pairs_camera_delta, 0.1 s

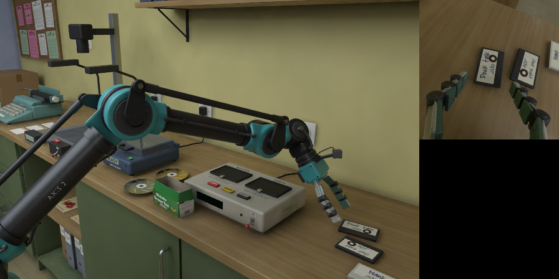R 370 201 1033, 52 85 -9, -55 25 -80, 84. Camera 555, 0 -95 -30

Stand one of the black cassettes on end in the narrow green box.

position x=+8 y=+23 z=+2 grip=-26
